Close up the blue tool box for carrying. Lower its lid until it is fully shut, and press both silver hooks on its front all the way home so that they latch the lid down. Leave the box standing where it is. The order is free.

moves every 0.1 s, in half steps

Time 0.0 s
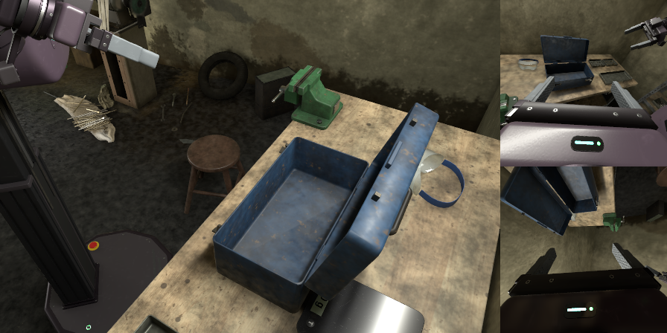C544 R460577390568562540437522574110e357581342 L456578489550535420419484443110e384603585

R496498501 L496498501
R506498498503504501500
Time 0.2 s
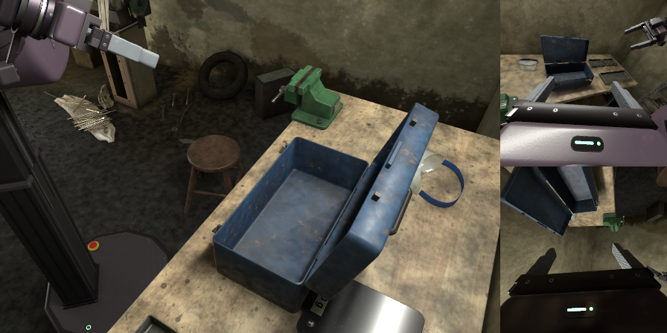C544 R461577390568562540437522574110e357581342 L456577489550535420419484443110e384603585

R519500494507512502500
R540502487512524504500 L498500501
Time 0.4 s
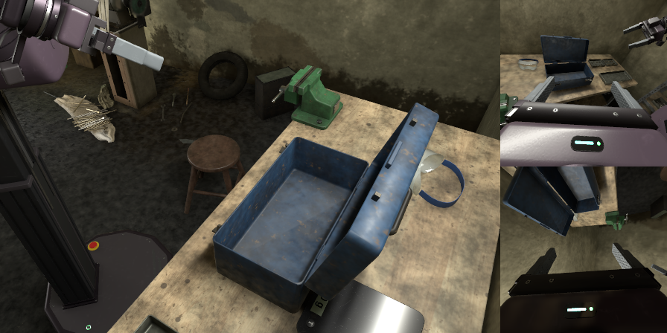C544 R464577388570561537441519579110e358581341 L456577489550535420419484443110e384603585

R559504480519536506500
R580506475523546505500
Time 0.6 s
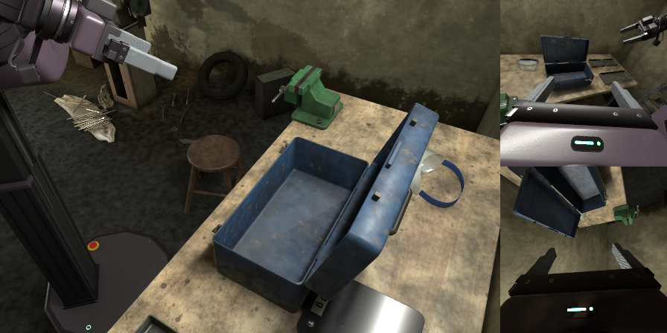C544 R471578386573560531454510588110e362578340 L456577489550535420419484443110e384603585

R598506471527554504500
R609508472529560499500
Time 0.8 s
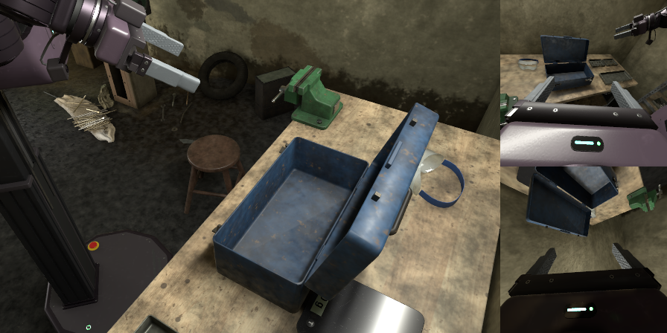C544 R483579383578559522473500596110e370574337 L456578489550535420419484443110e384603585

R614508475530562494500e604478482
R614508476528562490500e618486488
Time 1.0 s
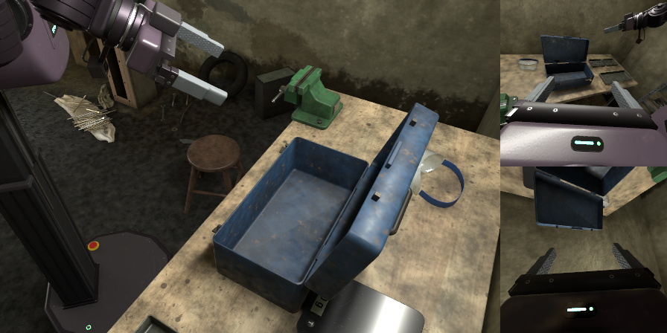C544 R496580380583555509496489599110e380572335 L456578489550535420419484443110e384603585

R616506480528560484500e626494498
R616508487528558478500e623508507
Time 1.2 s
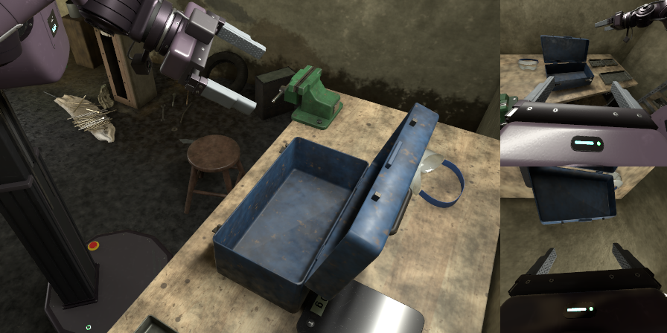C544 R509581378587550496517478596110e394571335 L456578489550535420419484443110e383603585

R615510491530556475500
R612508494534554470500
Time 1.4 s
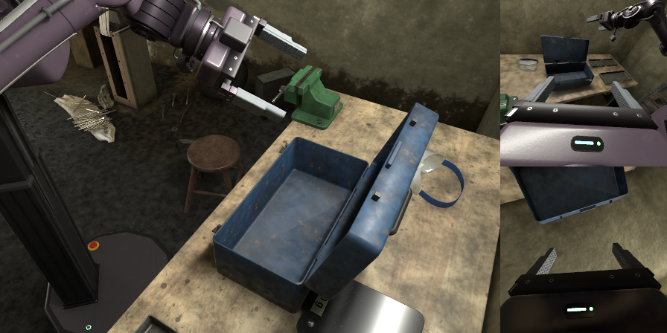C544 R523583377589543484533465588110e407573336 L456578489550535420419484443110e384603585

R609510499537552466500
R600512502540550463500
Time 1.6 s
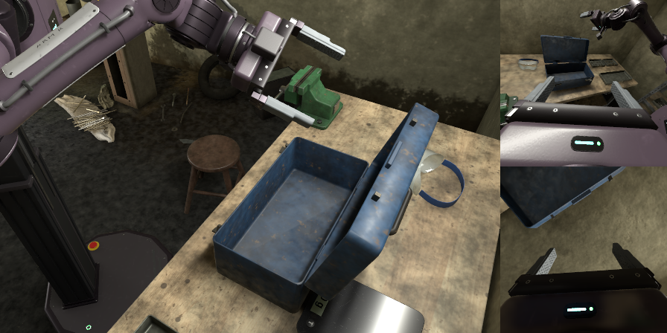C544 R535584377589535472543448574110e419576340 L456578489550535420419484443110e384603585

R591512507546548461500
R581512509551546462500
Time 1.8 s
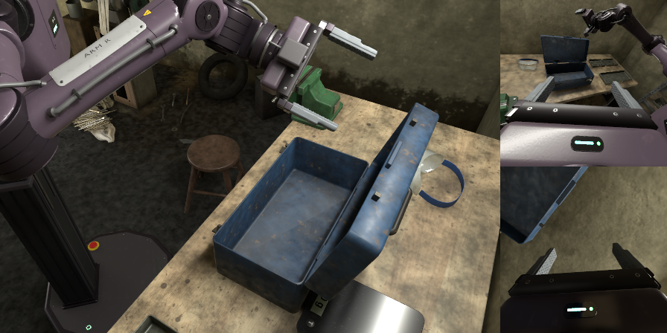C544 R545586378588529462546430554110e428580345 L456578489550535420419484443110e383603585

R571512510556544465500
R558516510559544468500
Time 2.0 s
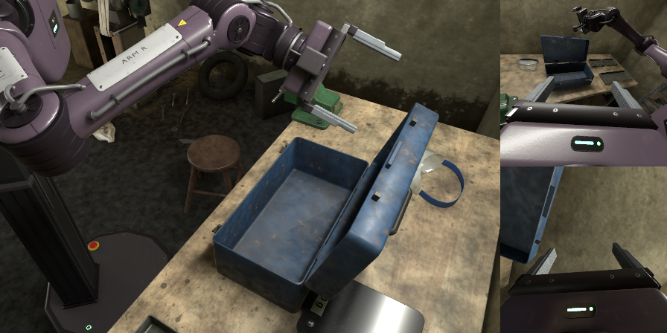C544 R553588378584527454544415530110e436584351 L456578489550535420419484443110e383603585

R547514509561542469500
R537516509563542473500
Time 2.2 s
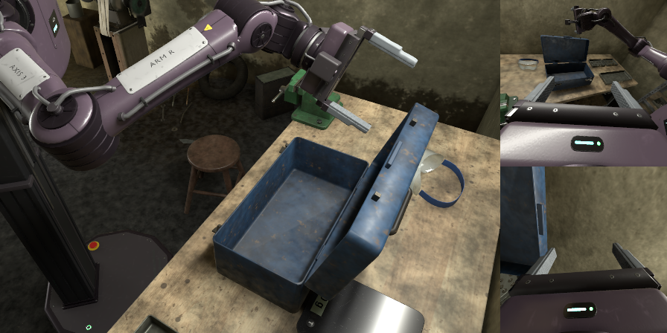C544 R558590379579530447536407502110e443588357 L456578489550535420419484443110e383603585

R528516508562540477500
R519518506561540482500
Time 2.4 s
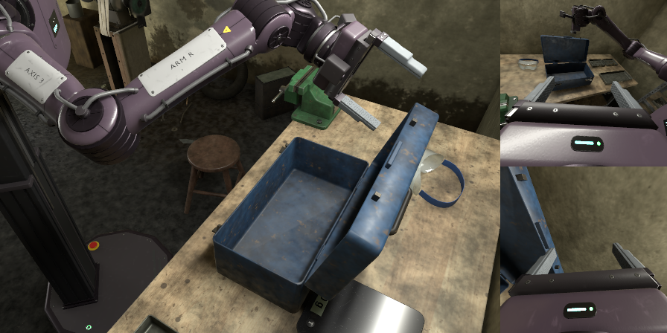C544 R561592380575535444530406481110e448592364 L456578489550535420419484443110e383603585

R512516504562540483500
R508518504561540486500
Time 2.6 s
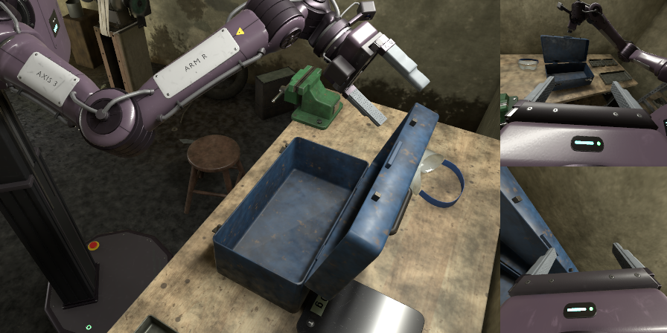C544 R563594380567547443516415449110e452596372 L456578489550535420419484443110e383603585

R504518505560540490500
R499516504558540491500
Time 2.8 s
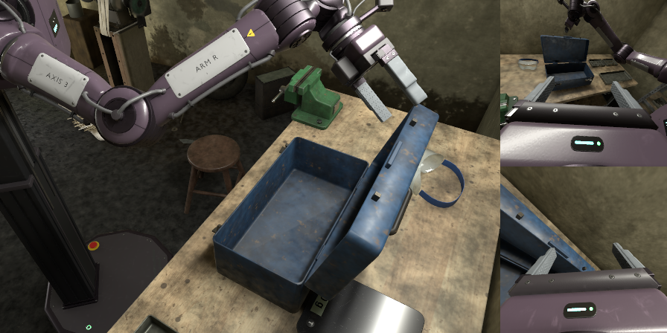C544 R564597381560558445504429429110e455598379 L456578489550535420419484443110e383603585

R495514504559542493500
R492512503558542496500
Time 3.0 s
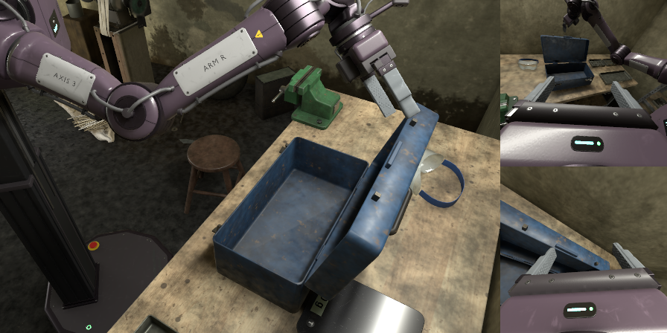C544 R564598381552569450490447416110e457599385 L456578489550535420419484443110e383603585

R491512503556540496500
R488514502552540497500
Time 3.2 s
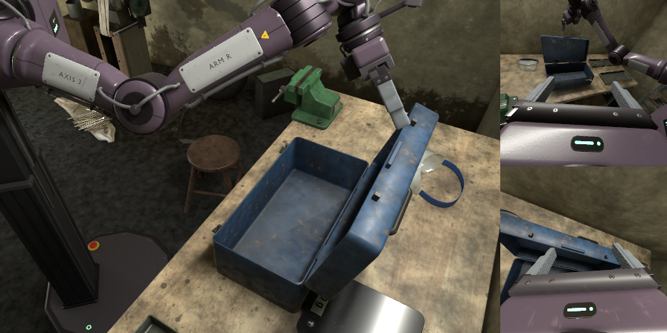C544 R563600381546578458476466409110e459598389 L456578489550535420419484443110e383603585

R488510502548538499500
R490506501542532499500
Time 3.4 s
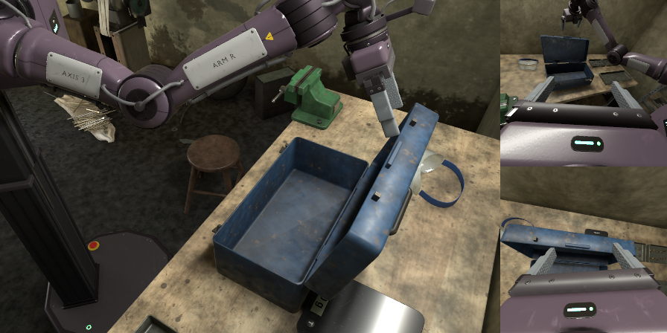C544 R562601381541585467463482409110e460597393 L456578489550535420419484443110e383603585

R489506499535526499500
R489504499527520499500
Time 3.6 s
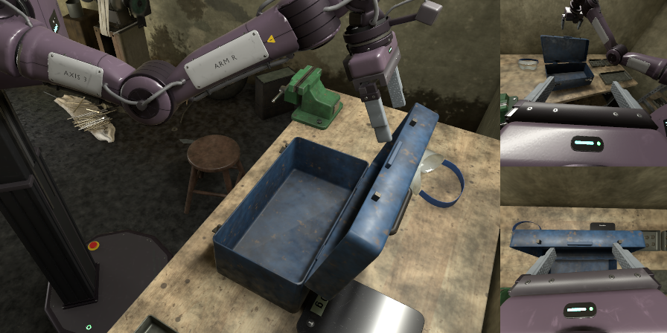C544 R561602381539589474455494411110e461597394 L456578489550535420419484443110e383603585

R490502501520516502500
R494500502511510501500
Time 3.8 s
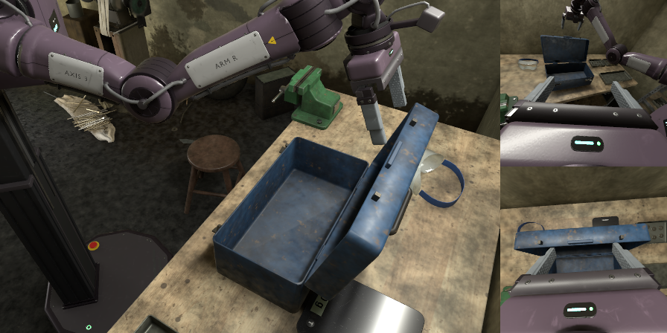C544 R561603381537591478450499413110e461596395 L456578489550535420419484443110e383603585

hold
R496498499500500500500
hold
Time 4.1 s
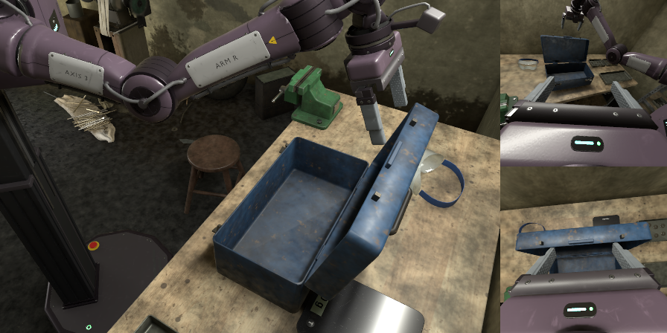C544 R561603381537591478449500414110e461596395 L456578489550535420419484443110e383603585

hold
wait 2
R492496501
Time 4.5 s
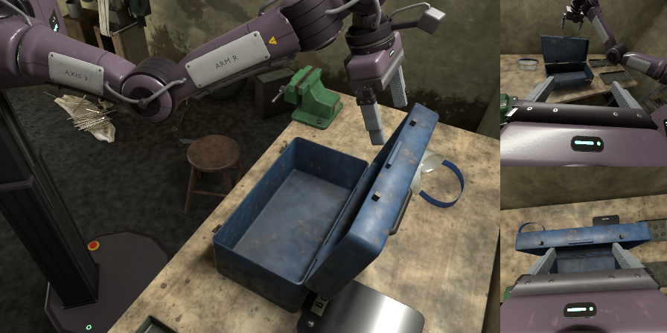C544 R561603381536591478449500414110e461595395 L456578489550535420419484443110e383603585

hold
hold
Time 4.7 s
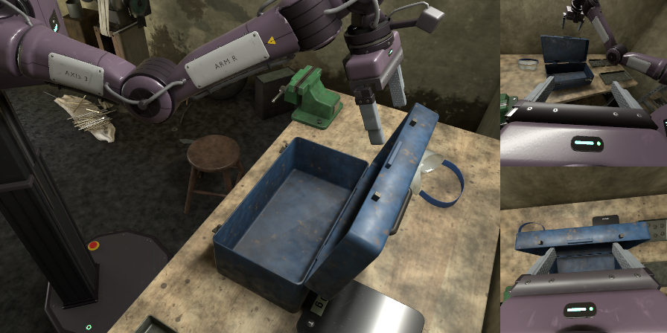C544 R560602381537591478449500414110e461596395 L456578489550535420419484443110e383603585

hold
R501512504500500500476
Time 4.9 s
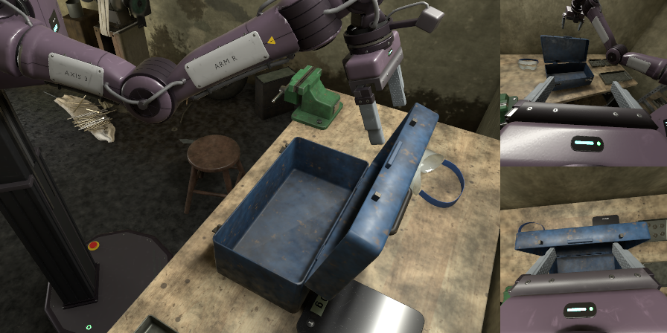C544 R560602381536591478449500414110e461596395 L456578489550535420419484443110e383603585

R506526504
R513542502
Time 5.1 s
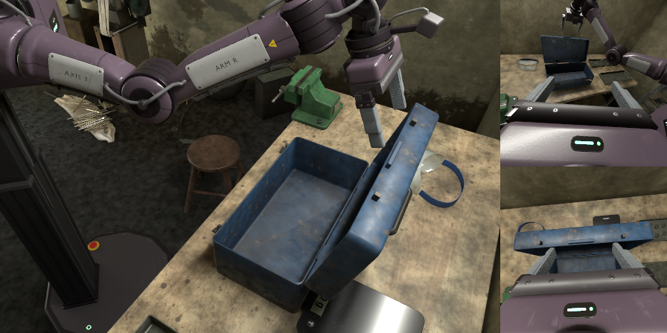C544 R561605382536591478449500414110e461597395 L456578489550535420419484443110e383603585

R518554498500502500500
R518550496
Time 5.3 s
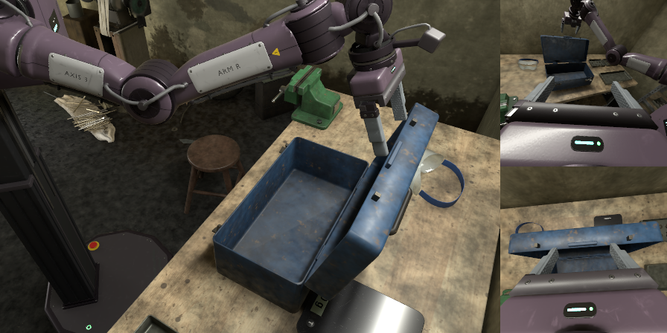C544 R564611382536591478449500414093e461597395 L456578489550535420419484443110e383603585

R513540494
R506524494
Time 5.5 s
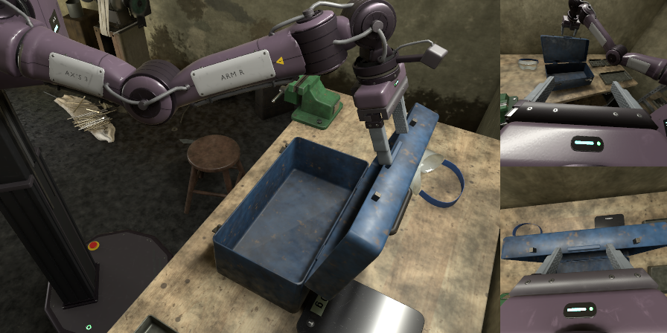C544 R566616381536591478448500414086e461597395 L456578489550535420419484443110e383603585

R501514497499498498473
R498506501
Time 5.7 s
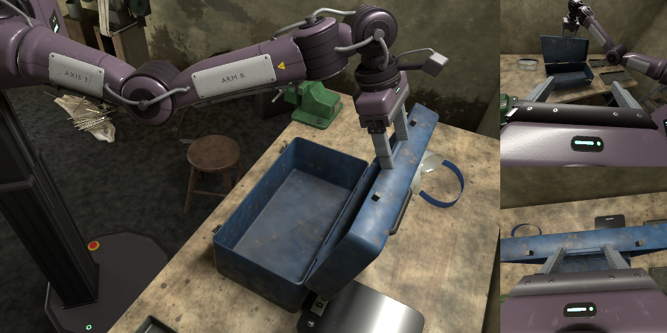C544 R567618380536591478449500414072e460597395 L456578489550535420419484443110e383603585

R498502501500500500500
hold
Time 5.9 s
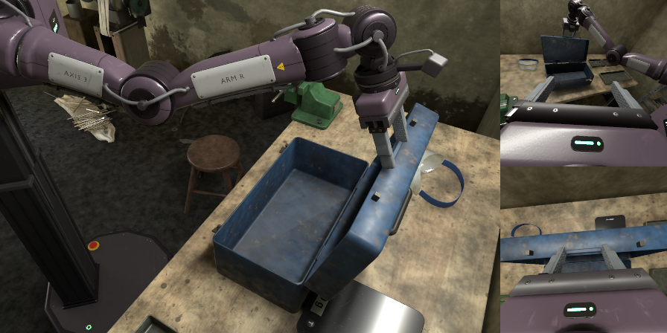C544 R567618380536591478449500414070e461597395 L456577489550535420419484443110e383603585

hold
hold
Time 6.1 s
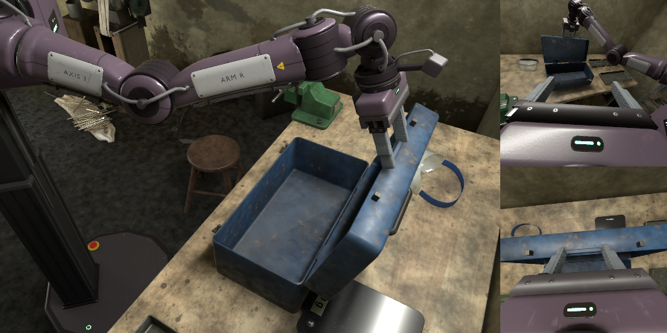C544 R567618380536591478449500414070e461597395 L456578490550535420419484443110e383603585

R487498506499500498500
R477496512
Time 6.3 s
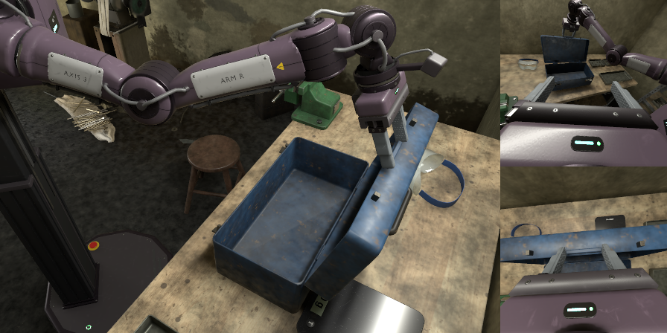C544 R566618381537590478449500414070e460598395 L456578489550535420419484443110e383603585

R461492523499500496500
R444490534498500494500
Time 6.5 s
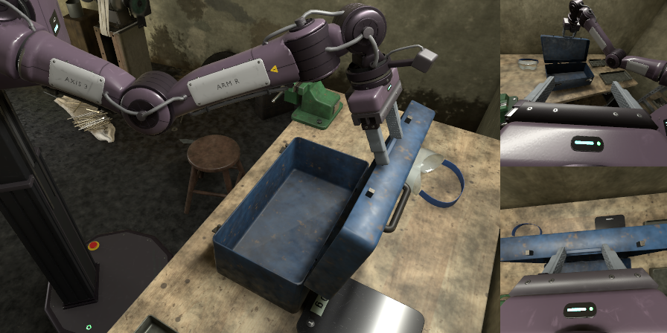C544 R563617382539589477449500414070e458604395 L456578489549535420419484443110e383603585

R429494541496500493500
R420498546496500493500
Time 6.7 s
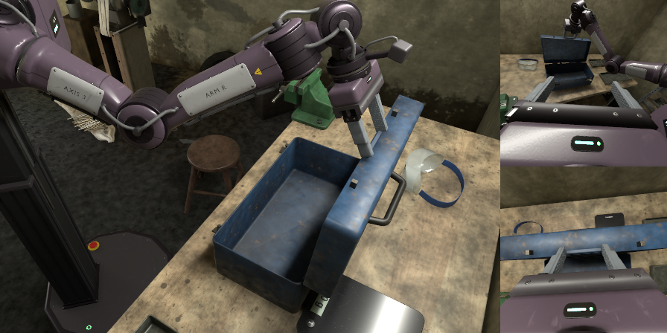C544 R556616386542587475449500414070e454613395 L456578489549535420419484443110e383603585

R417508549496500493500
R419514548496500493500e454562509
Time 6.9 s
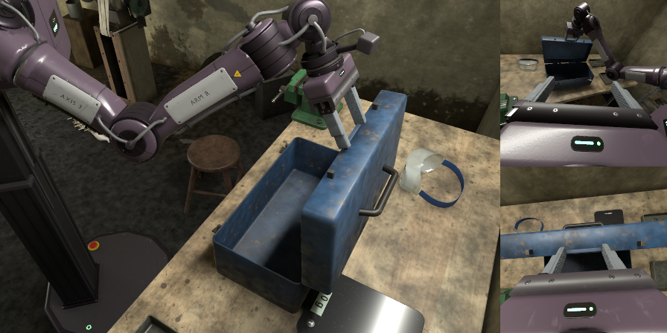C544 R547616392546585473449500414070e449621396 L456578490550535420419484443110e383603585

R421524548496500495500e452558508
R424532544496500495500e448554501
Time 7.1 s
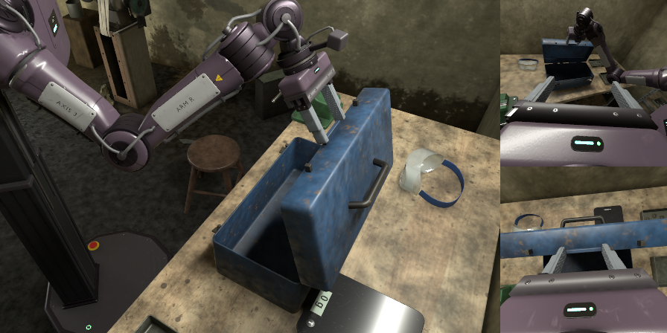C544 R539618397548583472449500414070e443628396 L456577489549535420419484443110e383603585

R426540544496500495500
R430548542496500495500
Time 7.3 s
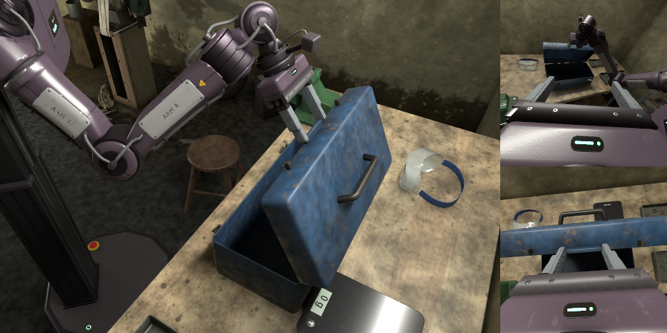C544 R531622401551581470449500414070e436633395 L456577490549535420419484443110e383603585

R433556539496500495500
R438562535496500495500
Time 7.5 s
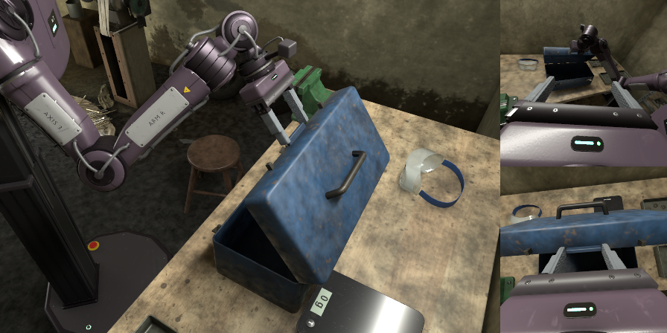C544 R524628406553579469449500414070e429638392 L456577490550535420419484443110e383603585

R446568533497502497500
R451574529497500497500
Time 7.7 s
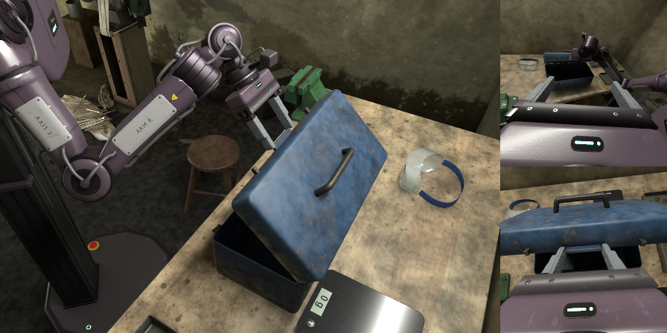C544 R519633409554578468449500414070e423640387 L456577490550535420419484443110e383603585

R456578525499500496500
R463580521499500496500
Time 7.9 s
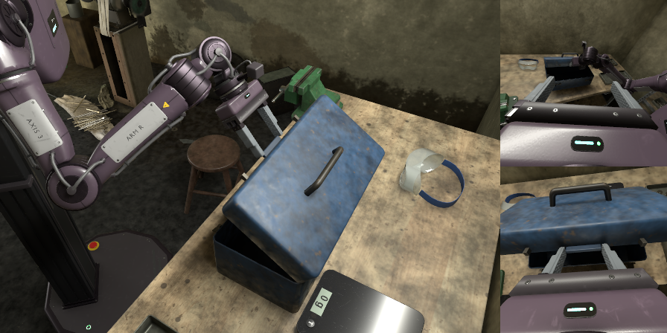C544 R512643413555577467449500414070e418640381 L456578490550535420419484443110e383603585

R472578516497500497500
R477572512497500497500
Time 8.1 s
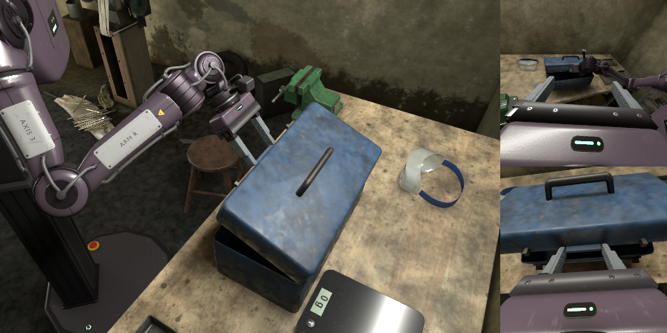C544 R509652415556575467449500414070e415638375 L456577490550535420419484443110e384603585

R483562506
R489552504
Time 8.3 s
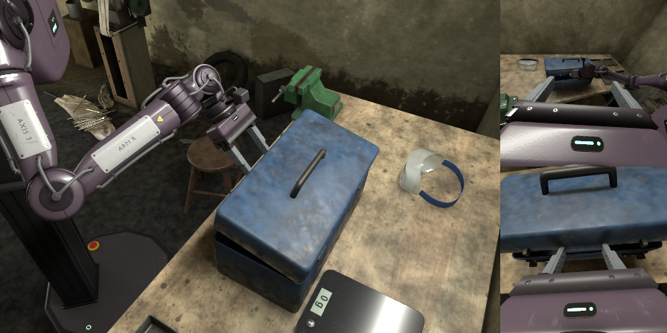C544 R507659416557575466449500414070e415635370 L456578490550535420419484443110e384603585

R492538501500500500500
R494528500
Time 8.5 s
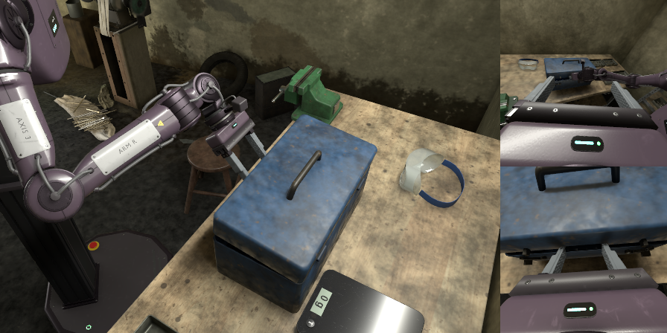C544 R507664416557575466449500414070e415634368 L456578490550535420419484443110e384603585

R496518499
R497512497500500500500
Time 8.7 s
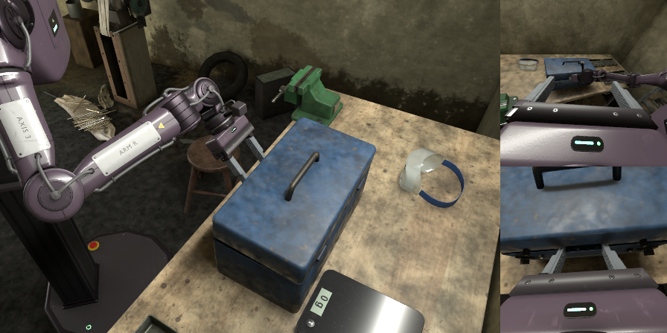C544 R506666417557575466449500414070e415633367 L456578490550535420419484443110e383603585

R497506497
R497506499
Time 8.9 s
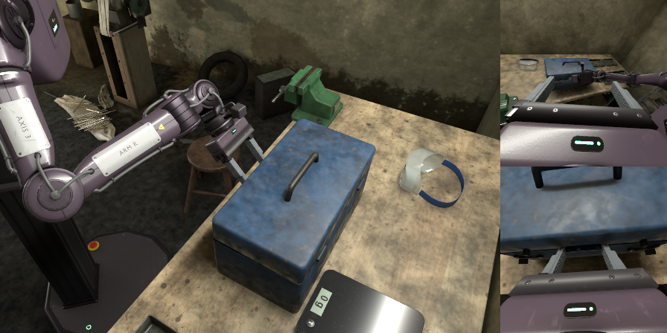C544 R506667417557574466449500414070e416632367 L456578490550535420419484443110e383603585

R497504499
R497502499
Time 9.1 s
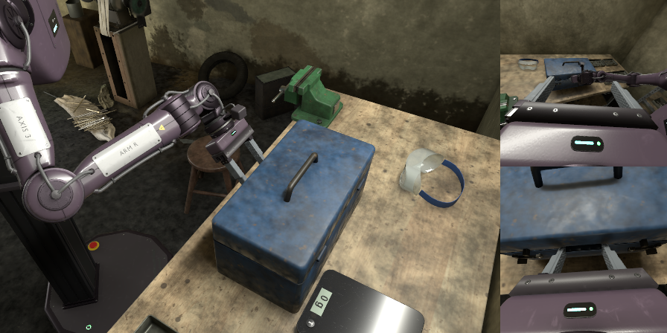C544 R506668417558574466449500414070e416632366 L456578490550535420419484443110e383603585

R497502499500500500500
R497504499
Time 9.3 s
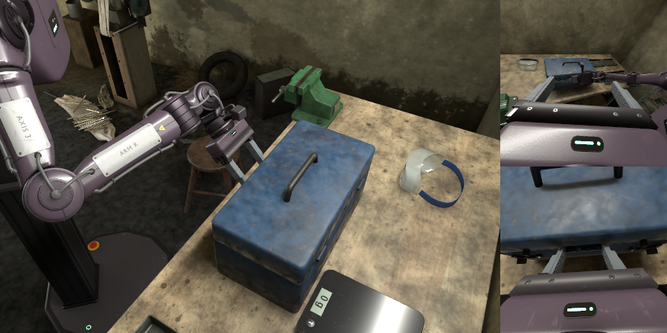C544 R506669417558574466449500414070e416632366 L456578490550535420419484443110e383603585

R497502499
R497502499500500500514
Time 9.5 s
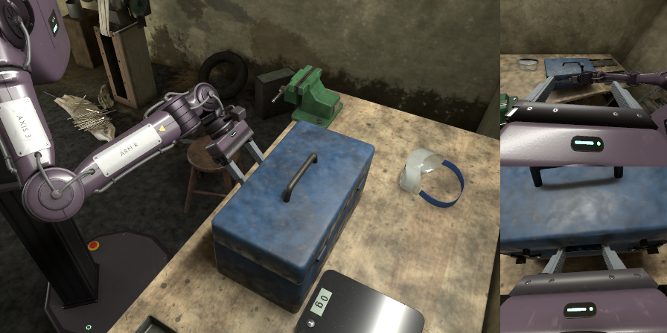C544 R506669417558574466449500414070e416631366 L456578490550535420419484443110e383603585

R497502499
R496500499
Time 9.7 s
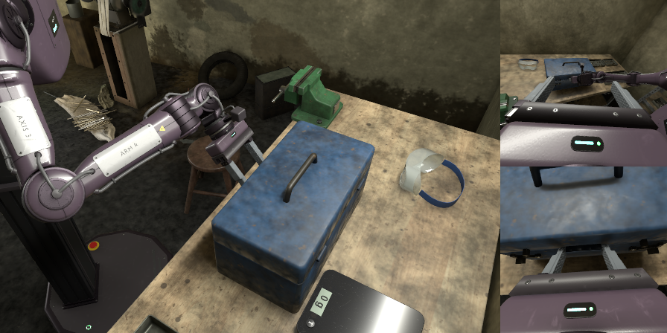C544 R506669417558574466449500414070e416631366 L456578490550535420419484443110e383603585

hold
hold
